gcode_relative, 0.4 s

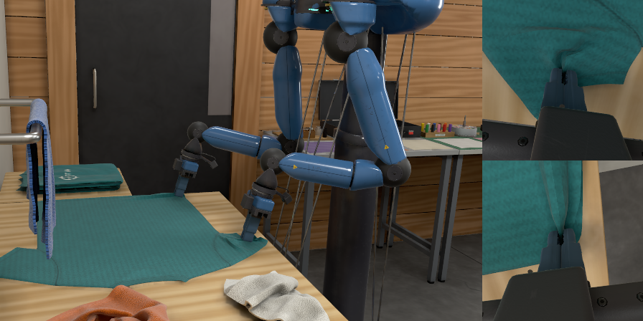R 390 -308 819, 29 0 -96, 0 -100 0, 5. L 296 143 820, 30 0 -95, 0 -100 0, 4. Base. Camera 809 1505 1384, -33 -92 -23, -94 33 4

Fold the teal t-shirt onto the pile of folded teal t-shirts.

T1 G91 G1 X11.4 Y0.1 Z18.2 A-0.2 B2.4 C0.0 S6.7
T2 G91 G1 X21.2 Y0.4 Z33.3 A-0.1 B1.1 C0.0 S0.0
